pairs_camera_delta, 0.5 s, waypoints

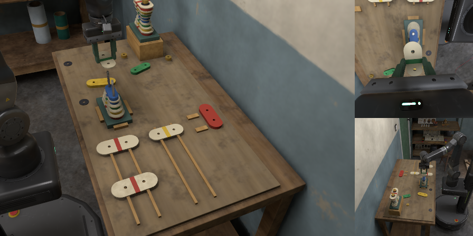R -236 -201 1112, -4 74 67, -89 28 -36, 45. Camera 823, 4 -74 -67

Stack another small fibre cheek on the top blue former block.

position x=+14 y=+46 z=-8 rotation rx=-0.6 ry=+2.0 rz=+2.1 grip=-13
